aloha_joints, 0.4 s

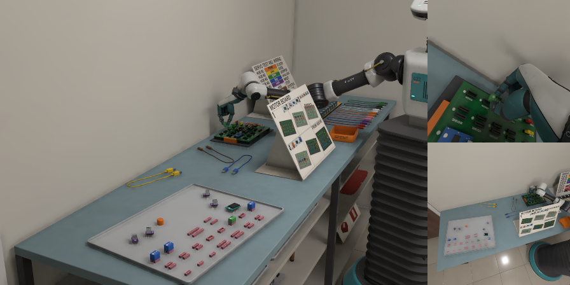R joints 31 56 67 20 -77 51, 451 -723 70, 2 -1 -100, 35 -94 2, 2, tips 16 34 124, 16 58 126, 7 45 63, -10 43 56, -22 42 51. Torso joints 280. Base. Camera 1943 969 722, -61 -73 -31, -77 64 0
[0.541, 0.973, 1.174, 0.357, -1.336, 0.892, 0.02, 0.016, 0.034, 0.124, 0.016, 0.058, 0.126, 0.007, 0.045, 0.063, -0.010, 0.043, 0.056, -0.022, 0.042, 0.051, 0.280, 0.000, 0.000, 0.000]

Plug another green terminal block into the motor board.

[0.521, 0.970, 1.164, 0.367, -1.303, 0.884, 0.00, 0.016, 0.047, 0.120, 0.018, 0.045, 0.121, 0.007, 0.045, 0.062, -0.011, 0.043, 0.055, -0.021, 0.042, 0.051, 0.280, 0.000, 0.000, 0.000]
